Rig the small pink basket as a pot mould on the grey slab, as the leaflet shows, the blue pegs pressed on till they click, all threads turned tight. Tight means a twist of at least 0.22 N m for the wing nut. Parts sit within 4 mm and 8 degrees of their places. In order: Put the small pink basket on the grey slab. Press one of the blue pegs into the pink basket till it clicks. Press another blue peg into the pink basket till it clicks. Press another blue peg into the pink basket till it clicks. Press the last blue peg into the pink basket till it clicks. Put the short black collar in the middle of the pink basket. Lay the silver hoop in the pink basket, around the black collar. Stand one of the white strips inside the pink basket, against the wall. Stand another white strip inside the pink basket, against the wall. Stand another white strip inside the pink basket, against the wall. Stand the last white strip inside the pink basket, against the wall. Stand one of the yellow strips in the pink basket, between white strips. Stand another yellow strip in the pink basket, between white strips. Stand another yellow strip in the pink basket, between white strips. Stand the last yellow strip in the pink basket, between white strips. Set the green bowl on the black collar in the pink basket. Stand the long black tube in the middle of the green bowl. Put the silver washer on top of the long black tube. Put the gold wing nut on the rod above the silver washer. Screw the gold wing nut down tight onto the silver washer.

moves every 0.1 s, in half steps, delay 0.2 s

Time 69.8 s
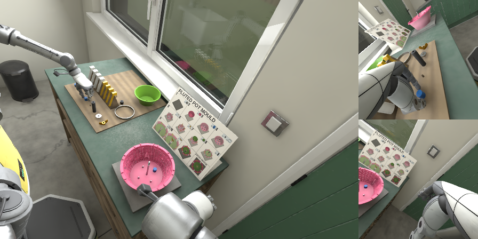C544 R530634293500600500579500561104t509490633i525612635m506613635r489613631e462587205 L396710478501600500408500539014t515470634i517428636m507453580r489457571e305617459

Lt501495500i500505500
Lt501495500i500505500
Lt501495500i500506500
Lt501495500i501506500
Li501506500
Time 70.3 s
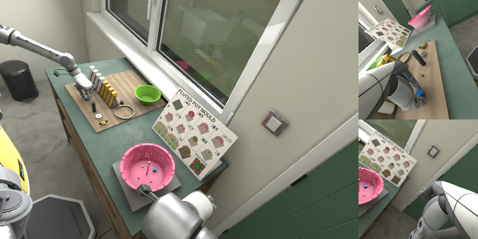C544 R530634293500600500579500561104t509490633i525612635m506613635r489613631e462587205 L396710478500600500408500539007t516466634i517433636m507453580r489457571e305617459

Lt500496498i500505498
Lt501491497i501509497m500500497r500500498
Lt501486495i502513495r500500497
Lt501487496i502512496m500500496r500500497
Lt501487496i502513496m500500497r500500497
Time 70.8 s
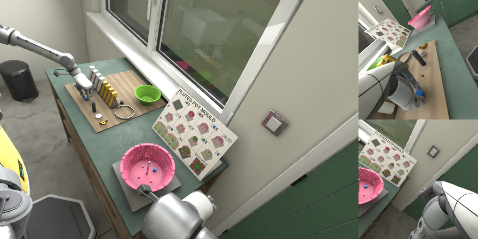C544 R530634293500600500579500561104t509490633i525612635m506613635r489613631e462587205 L396710478501600500408500539004t516464634i517436636m507453579r489457570e305617459

Lt501487497m500500497r500500497
Lt501487497m500500497r500500497
L499496499t502483495i503516494m500500497r500499497
L499478499t503472488i505527487m500500497r500499497
L499452499t504464482i507535481m500500497
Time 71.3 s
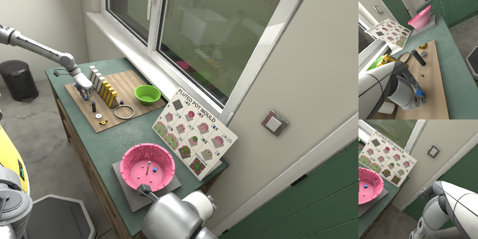C544 R530634293500600500579500561104t509490633i525612635m506613635r489613631e462587205 L396710478500600500408500539003t516463634i517436636m507453574r489456565e305617459

L499418499t504464482m500500497r500499498
L502394496t504464483i506536481m500500497r500499498
L518404475500498503500t505464483m500499497r500499498
L541428453t505464483r500499499
L564456431t505464482
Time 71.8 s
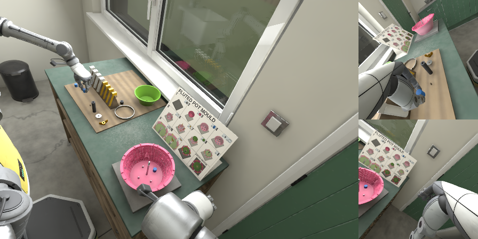C544 R530634293500600500579500561104t509490633i525612635m506613635r489613631e462587205 L397691477500600501408500539002t516462634i517437635m507452569r489455561e302609455

L576476414500498500500t505464482
L580484407500498500500t505464482
L582486406500498500500t505464483e554540537
L583486405t505465483e568546540
L583486405499498499500t505465483e581550539
